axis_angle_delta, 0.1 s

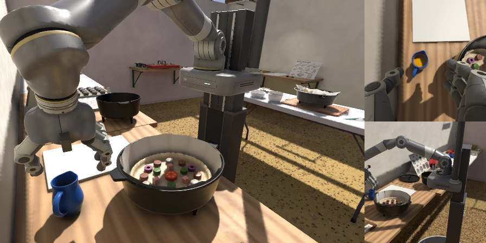R 703 139 179, -11 -44 -89, -97 23 1, 104, tips 0 -66 176, 30 61 178, 0 61 178, -30 61 178. Base. Camera 810 601 439, -66 -66 -35, -72 70 5

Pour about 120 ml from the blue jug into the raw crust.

position: 1.2 -0.6 -2.2; rotation: -0.98 0.00 0.19 2.6; gripper: 10.1; thumb: 0.0 0.1 0.0; index: 0.0 0.0 0.0; middle: 0.0 -0.1 0.0; ring: 0.0 0.0 0.0
